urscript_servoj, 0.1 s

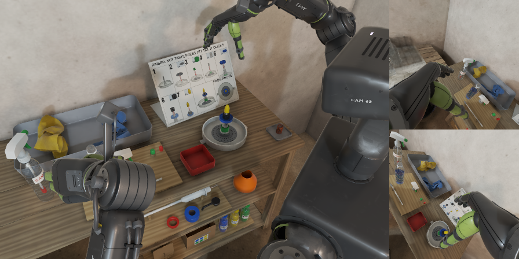R joints 131 52 -85 103 -86 97 -128, 439 -222 1303, 0 0 -100, 100 0 0, 96, tips 15 -12 123, 21 106 124, 4 106 125, -13 107 122, -28 104 102. L joints 77 70 -34 128 70 -90 109, 454 265 1256, 48 -57 -67, -74 -67 4, 96, tips 15 12 123, 21 -106 124, 4 -106 125, -13 -107 122, -28 -104 102. Torso joints 453. Base. Camera 73 444 1694, 42 -60 -68, -81 -58 1
servoj([2.2835, 0.8996, -1.4823, 1.8009, -1.4975, 1.6977, -2.2335]) # right
rq_move(0) # right
set_thumb([0.015, -0.012, 0.123]) # right
set_index([0.021, 0.106, 0.124]) # right
set_middle([0.004, 0.106, 0.125]) # right
set_ring([-0.013, 0.107, 0.122]) # right
set_little([-0.028, 0.104, 0.102]) # right
servoj([1.3511, 1.2240, -0.5994, 2.2426, 1.2218, -1.5790, 1.9035]) # left
rq_move(0) # left
set_thumb([0.015, 0.012, 0.123]) # left
set_index([0.021, -0.106, 0.124]) # left
set_middle([0.004, -0.106, 0.125]) # left
set_ring([-0.013, -0.107, 0.122]) # left
set_little([-0.028, -0.104, 0.102]) # left
set_torso([0.453])
set_base([0.000, 0.000, 0.0000])

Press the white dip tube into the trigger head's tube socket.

servoj([2.2837, 0.9031, -1.4819, 1.8020, -1.4970, 1.6977, -2.2354]) # right
servoj([1.3544, 1.2203, -0.6004, 2.2445, 1.2205, -1.5837, 1.9064]) # left
set_base([0.024, 0.033, -0.0383])
